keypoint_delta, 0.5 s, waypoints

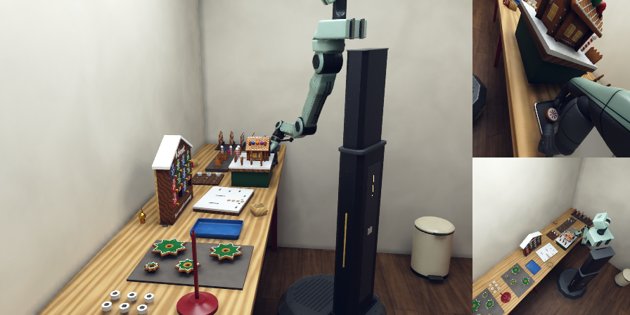R 181 759 2408, 0 100 0, -82 0 -57, 25, tips 22 25 128, 22 87 130, 8 52 90, -13 48 80. Base. Camera 1611, -1 28 96, 100 2 0

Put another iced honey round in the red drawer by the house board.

R500502499495499497507500504t500503501i500493500m500500499r500500498 B500500501
